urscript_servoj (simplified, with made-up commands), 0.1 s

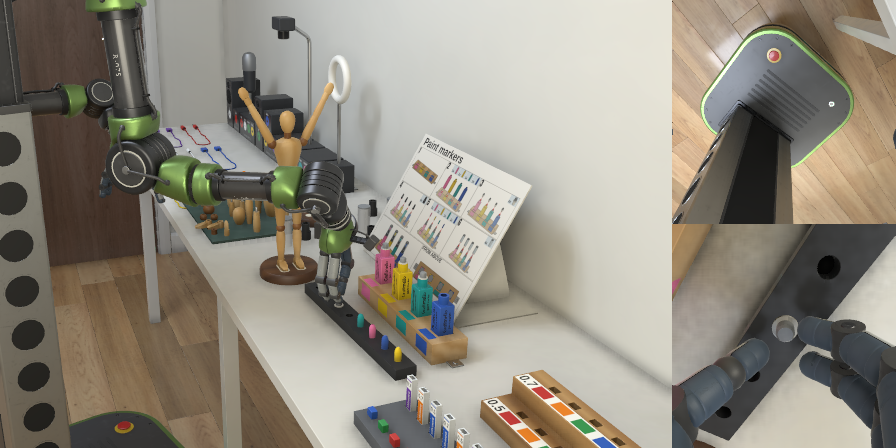R joints 53 -3 96 39 -86 100, 359 -479 49, 0 0 -100, -89 -45 0, 17, tips 0 -17 145, 12 16 147, -12 16 147. L joints -2 -43 132 34 -67 119, 235 160 102, 0 0 -100, 57 -82 0, 126, tips 0 75 145, 12 -74 147, -12 -74 147. Torso joints 687. Base. Camera -507 -1597 697, 57 74 -34, 79 -61 1
right: servoj([0.9294, -0.0531, 1.6785, 0.6851, -1.5011, 1.7404])
right: rq_move(221)
right: set_thumb([0.000, -0.017, 0.145])
right: set_index([0.012, 0.016, 0.147])
right: set_middle([-0.012, 0.016, 0.147])
left: servoj([-0.0275, -0.7461, 2.3031, 0.5941, -1.1691, 2.0789])
left: rq_move(0)
left: set_thumb([0.000, 0.075, 0.145])
left: set_index([0.012, -0.074, 0.147])
left: set_middle([-0.012, -0.074, 0.147])
set_torso([0.687])
set_base([0.000, 0.000, 0.0000])

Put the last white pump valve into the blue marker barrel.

right: servoj([0.9301, -0.0522, 1.6409, 0.6872, -1.4726, 1.7161])
right: set_thumb([0.000, -0.018, 0.146])
right: set_index([0.012, 0.017, 0.147])
set_base([0.000, 0.000, -0.0004])
